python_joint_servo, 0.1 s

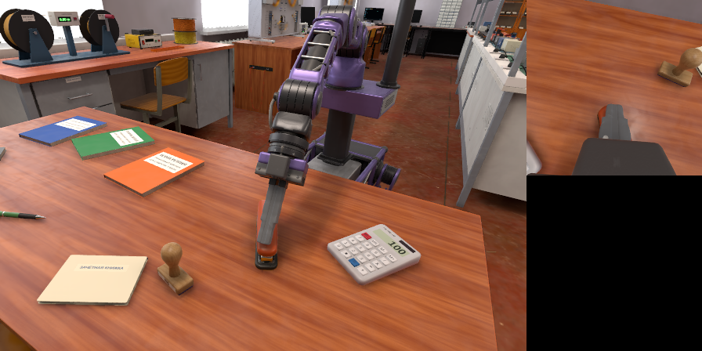R joints -12 75 3 38 -5 30 3, 836 189 57, 59 13 -80, 22 -98 0, 0. Torso joints 61. Camera 1173 395 399, -73 -47 -49, -56 83 4
arm.servo_j([-0.212, 1.305, 0.051, 0.664, -0.085, 0.531, 0.045])
arm.gripper.move(0.000)
torso.move(0.061)

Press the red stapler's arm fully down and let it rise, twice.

arm.servo_j([-0.214, 1.336, 0.055, 0.615, -0.082, 0.611, 0.040])
torso.move(0.060)
